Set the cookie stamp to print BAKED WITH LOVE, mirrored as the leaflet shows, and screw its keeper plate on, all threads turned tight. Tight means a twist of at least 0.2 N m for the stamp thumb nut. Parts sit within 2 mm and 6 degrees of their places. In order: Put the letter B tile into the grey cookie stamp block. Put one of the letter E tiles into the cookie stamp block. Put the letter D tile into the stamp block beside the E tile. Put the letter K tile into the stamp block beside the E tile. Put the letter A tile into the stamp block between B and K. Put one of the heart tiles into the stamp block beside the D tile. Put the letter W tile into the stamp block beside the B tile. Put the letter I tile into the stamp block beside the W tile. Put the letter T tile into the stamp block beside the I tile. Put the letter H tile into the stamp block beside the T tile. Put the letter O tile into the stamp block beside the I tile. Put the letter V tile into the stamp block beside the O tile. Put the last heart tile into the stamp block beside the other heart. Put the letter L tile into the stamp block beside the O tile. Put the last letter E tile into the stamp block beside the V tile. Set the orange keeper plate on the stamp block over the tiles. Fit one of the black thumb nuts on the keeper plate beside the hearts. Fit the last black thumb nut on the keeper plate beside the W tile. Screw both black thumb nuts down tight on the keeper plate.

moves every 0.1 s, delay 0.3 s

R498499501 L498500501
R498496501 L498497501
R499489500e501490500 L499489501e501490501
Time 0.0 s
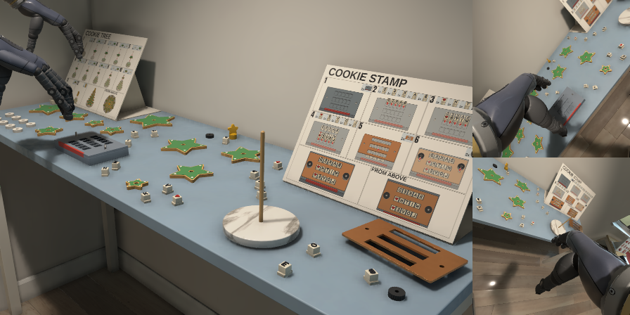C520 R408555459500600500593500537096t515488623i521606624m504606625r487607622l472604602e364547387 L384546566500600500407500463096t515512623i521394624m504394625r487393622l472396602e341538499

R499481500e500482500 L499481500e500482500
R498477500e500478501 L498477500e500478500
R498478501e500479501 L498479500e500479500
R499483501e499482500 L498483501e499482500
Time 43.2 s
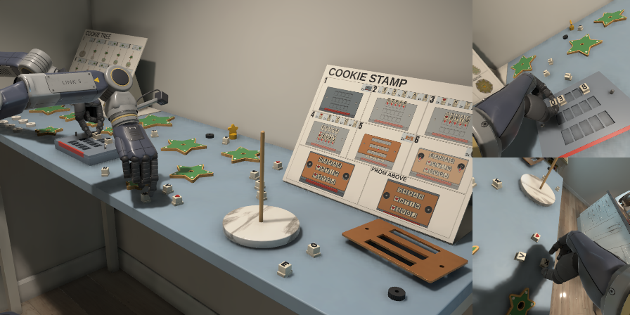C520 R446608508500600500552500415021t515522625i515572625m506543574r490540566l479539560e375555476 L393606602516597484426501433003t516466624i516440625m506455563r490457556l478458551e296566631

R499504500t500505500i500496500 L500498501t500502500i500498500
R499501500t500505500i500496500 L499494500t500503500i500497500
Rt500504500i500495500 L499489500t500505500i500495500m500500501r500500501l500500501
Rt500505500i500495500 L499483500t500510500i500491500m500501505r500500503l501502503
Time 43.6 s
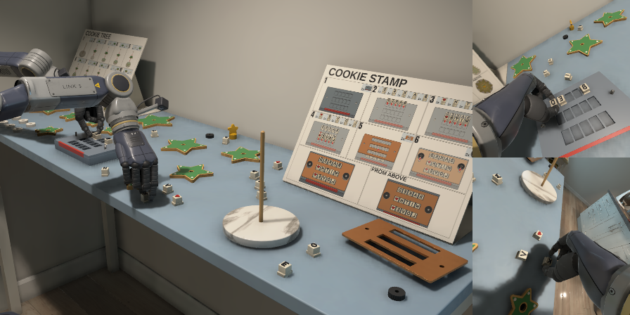C520 R446612508500600500552500415014t515527625i516568625m506543574r490540566l479539560e374556477 L394606602516597483426501433005t516467624i516439625m507455563r490457556l478458551e296566631

Rt500505500i500495500 L498480501500499500500t499508500m500501504r500501503l500501503
Rt500505500i500495500 L494481510501496500500i499495500m500502508r500502506l501502505
Rt500504498i500495498 L489486522501493501500m500500506r500501504l500501503e493498503
Rt501510496i502489496m500500498r500500497l500501498 L483492537501489502500m500500506r500499504l500500503e486493511
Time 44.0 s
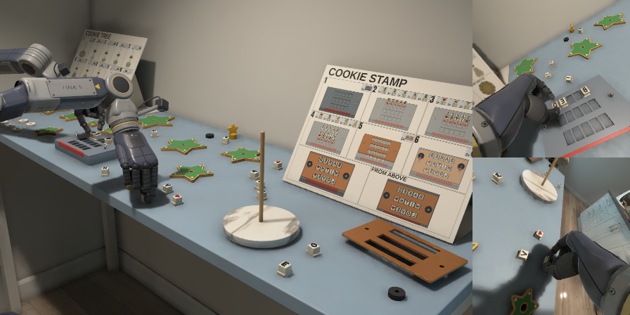C520 R446613508500600500552500415005t515533625i516563626m506543574r490540566l479539560e374556477 L394601602516597483426501433016t516475624i516431626m507456566r490457558l478459553e297567630

Rt502517494i503484494m500500497l501500497 L478497548501486502500m500500502r500500502l500500502e482488520
R499498500t502517494m500500497r500500497l501500497 L475499553501484502500m500500502r500500502e481481529
R499494500t501517494i502484494m500500497r500500497l501501497 L474500554501483502500l501500501e482477532
R499487500m500500497r500500497l501500497 L475500555502483502500r500501501l501500501e483476528
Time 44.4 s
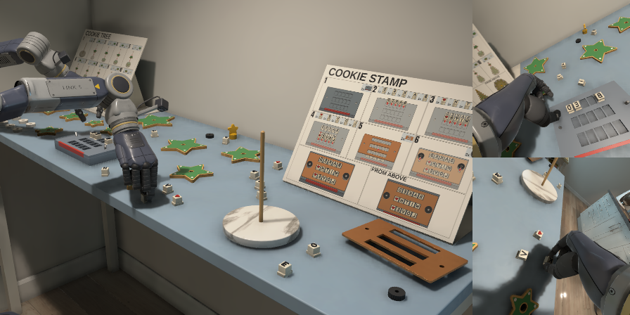C520 R446613507500600500552500415003t515534624i516561625m506543574r490540566l479539559e374556477 L390596612516598486434501425020t515478624i515428626m507457572r490459563l478460557e294565632

R499481500m500500497r500500497l500500498 L476500555502484502500r500501501e484474526
R499472500500499500500m500500497r500500497l500500498e507492494 L476499554501484502500r500501501e485474524
R497468505500496500500e507492494 L475499554501483503500e486475520
R487473523501486500500m500500497r500501497l500501498e502497496 L475499554501483503500e487482511
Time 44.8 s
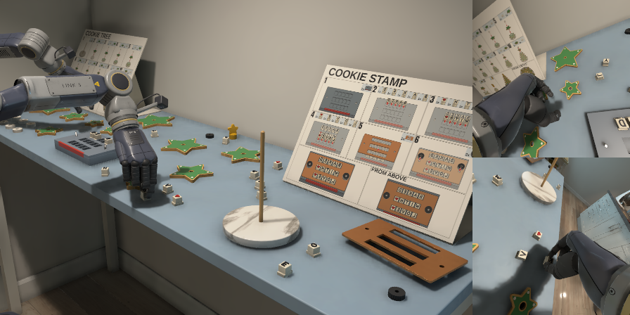C520 R446609508500600500552500415002t515535624i516560625m506544569r490540561l479539555e375556476 L378596639516598493457501410020t515478624i515428626m507457574r490459565l479460559e283553648

R478481540502476500500e497501498 L475500554501483502500e486489503
R472490550502471500500t502516494m500500497e496503499 L473500553500483502500e488494500
R471496554502468500500e497503501 L471499552500482503500e491495500
R470500555503467500500m500501498r499501499l500501499e499502503 L469499550500480503500e494496500
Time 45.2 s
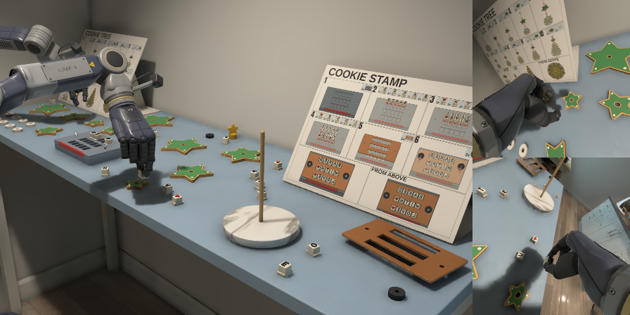C520 R442597515500600501564501423002t515535624i516560625m506544566r490541558l479540552e375554474 L367596663514599498481501402020t515478624i515428626m507457574r490460566l479460559e276544653

R471500554503467500500e502500504 L467499549500479503500e495496500
R471500554503468501500e507498507 L464499548500479503500e497496501
R471499554503468501500r500502499e511496510 L463499547500479503500e499496503
R472499554503467501500e513494512 L463499547500479503500e502496505
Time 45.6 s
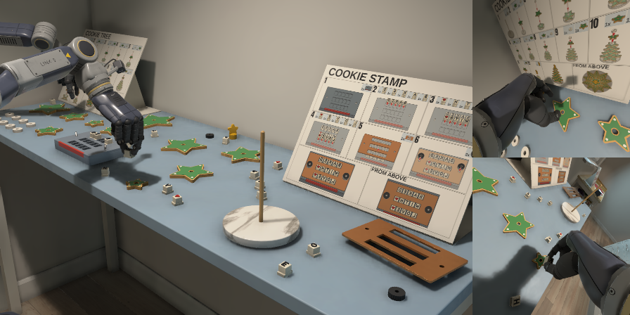C520 R430596539499600504593502462003t515535624i516560625m506544563r490541557l478541551e375555475 L355596686510599501510500400020t515478624i515428626m507457574r490460566l479460559e272542653

R471500554502467502500e515493515 L463499546499479503500
R472500554502468502500e517491519 L463499546499478503500e510499507
R472500553502468502500e519490523 L464501546499479503500e514498509
R473500552502468502500e519489526 L468512540499482503500e516497511
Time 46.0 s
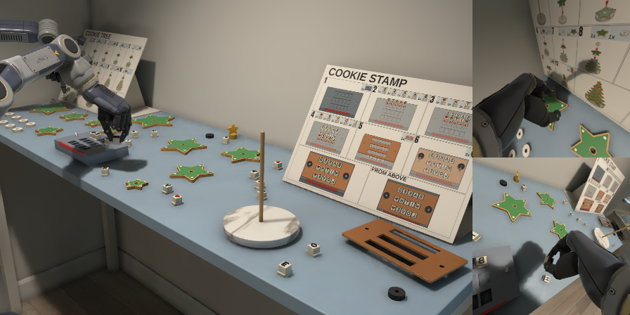C520 R419595560496600506600504505003t515535624i516560625m506545563r490543556l478541551e379553478 L340596705506600502537500407020t515478624i515428626m507457574r490460566l479460559e272541654

R475502549502471502500e517489527 L474521532500485502500e517498510
R482507536502479502500e510493522 L485526518500491501500
R489511521502487501500e503498513 L495525505
R495508508 L499515498
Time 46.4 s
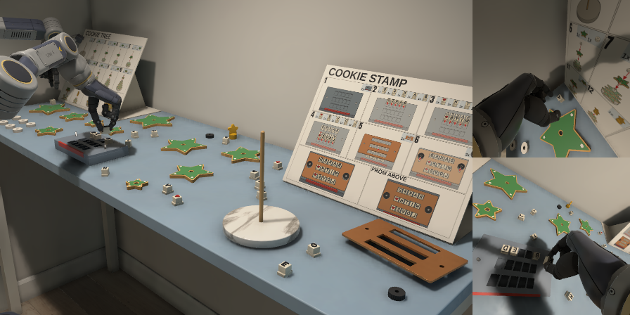C520 R405596586490599503583507556003t515535624i516560625m506545563r490543556l478541551e389548492 L324600726501600500565500424020t515478624i515428626m507457574r490460566l479460559e279539658

R499503500501499500500 L500504497
R500500498 L499499498
hold
hold
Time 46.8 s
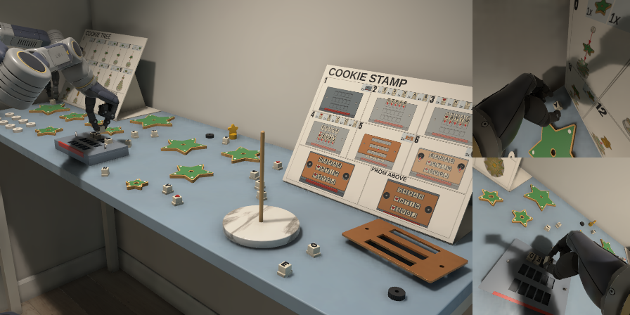C520 R401600595488599502572507569003t515535624i516560625m506545563r490543556l478541551e390547495 L321608730500600500569500428020t515478624i515428626m507457574r490460566l479460559e282541658

hold
L500499498
R500500498
L500498498
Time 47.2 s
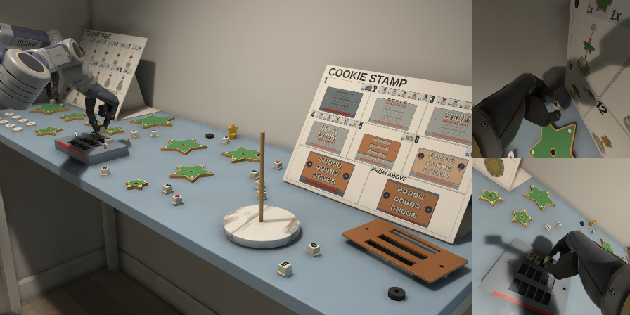C520 R401600595488599503572507569003t515535624i516560625m506545563r490543556l478541551e390547495 L321609729500600500569500428020t515478624i515428626m507457574r490460566l479460559e281541658

hold
hold
hold
R497502498501501501500
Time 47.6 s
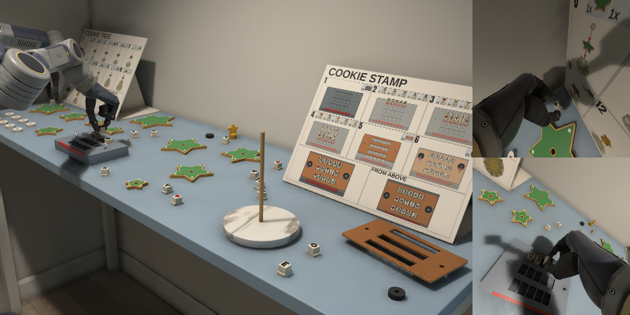C520 R401600595488599503572507569003t515535624i516560625m506545563r490543556l478541551e390547495 L322608729500600500569500428020t515478624i515428626m507457574r490460566l479460559e281541658

R496505498
R497507498501501500500
R499508498
R499508499
R500507499
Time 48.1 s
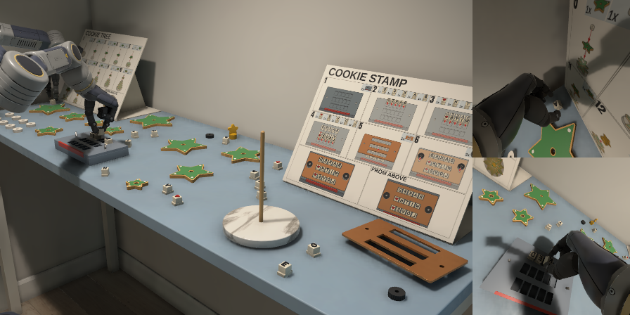C520 R400602594487599504573507568003t515535624i516560625m506545563r490543556l478541551e388549495 L322608729500600500569500428020t515478624i515428626m507457574r490460566l479460559e282541658

R502504499
R503501499500500499500
R500500499499500495500
R496501499498500491500
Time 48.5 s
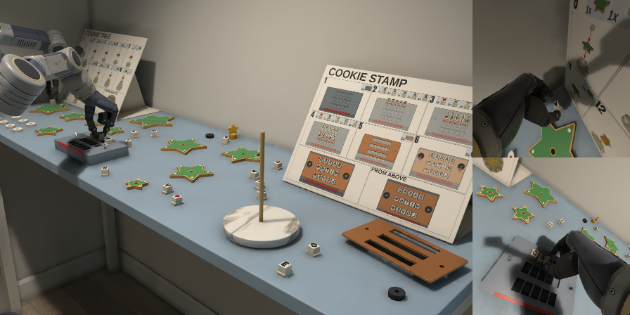C520 R400605594487599504573507568003t515535624i516560625m506545563r490543556l478541551e387550495 L322608729500600500569500428020t515478624i515428626m507457574r490460566l479460559e282541658

R495502499498500491500
R496503500499500494500
R498502499
hold
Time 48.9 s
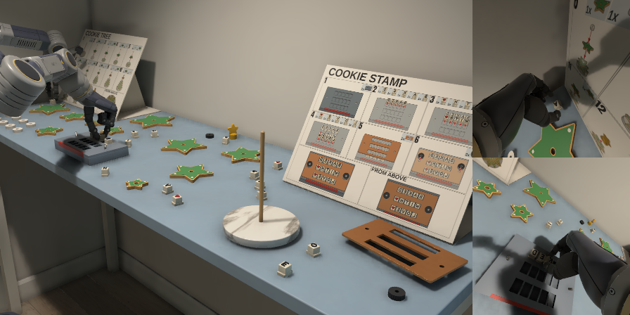C520 R400606595497600502573501568003t515535624i516560625m506545563r490543556l478541551e386551496 L322608729500600500569500428020t515478624i515428626m507457574r490460566l479460559e282541658

hold
hold
hold
R500500499t501508498i501492498 L499506499500499500500t500496500i500506500
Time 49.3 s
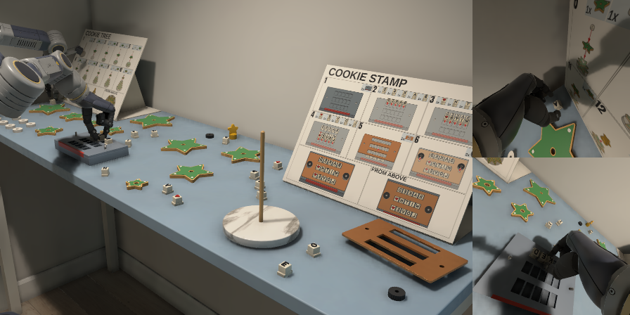C520 R400606595499600501573500568003t515535624i516560625m506545563r490543556l478541551e386552496 L322608729500600500569500428020t515478624i515428626m507457574r490460566l479460559e282541658

R501500500t500499500i500499500e504496503 L499512499500498500500
Rt500499500i500502500 L499510499t500496500i500506500
R501498500t500498500i500503500 L499504499500499500500t500496500i500506500
R500493500t500497500i500504500 Li501506500
R499488499t500491500i499508500m500500502r500499502l500499501 Lt500496500i501506500
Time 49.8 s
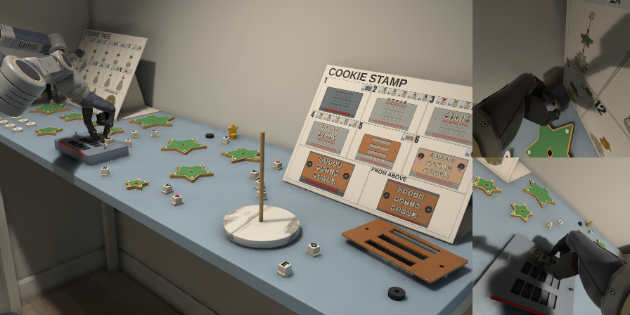C520 R400606595499600501573500568005t515533624i515561625m506545563r490543556l478541551e387551497 L321612729500600500570500429014t515474624i515434626m507457574r490460566l479460559e283542658

R499483499t500490500i499508500m500497504r500496503l501497503 Lt500496500i501506500
R501480497i500506500m500499507r500499505l501498505 L499499499t500496500i500506500
R506481489m500500506r500499503 Lt500501500i500504500
R514485479500501500500m500501506r500501505e504493481 Lt500494498i501507497m500500499
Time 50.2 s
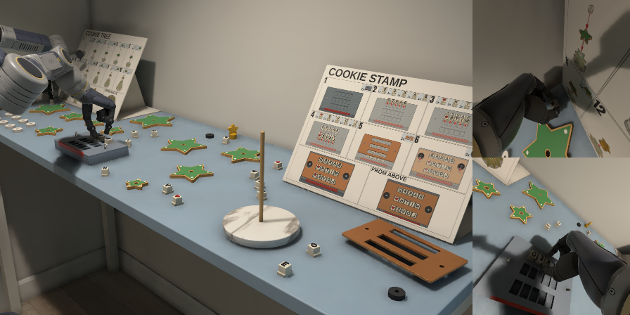C520 R401602595499600501573500568017t515525624i515569625m506544565r490542557l478540552e388549497 L321612729500600500571500429006t515470624i516441626m507457574r490460566l479460559e283542658

R523491465500502500500m500500505l500500502e501493469 Lt501487496i502513495m500500497r500500497l500500498
R531497454500503500500m500500502e496494459 Lt502481494i503516493
R534499449500503500500m500500502r500500502l500500502e493493456 L500497498i503515494m500500497r500500497l501500497
R534499448499503500500e492490458 L499494498i503516494m500500497r500500497
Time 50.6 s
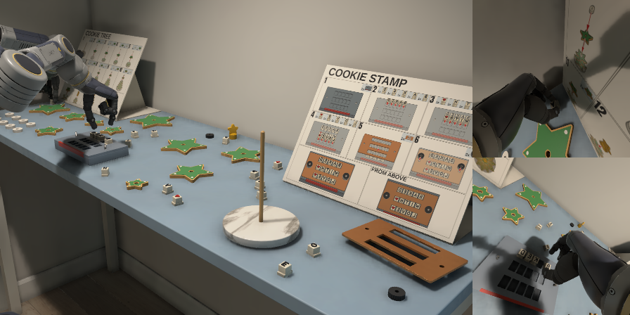C520 R407596587500600501574499567021t515522624i515572625m507543573r490541563l479539556e389547488 L321613729500600500571500429005t515470624i516444625m507457573r490460565l479460559e284542658

R534499449499503500500l501500502e491488461 L499487499m500500497l501499498
R535500449500503500500r500499501e490486464 L499480500m500500497r500500497l500500498
R535500448500503500500l500500501e490484467 L500473499500501500500
R535500448499503500500e491483470 L504468495500504500500i502517493m500500497r500499497l500500498
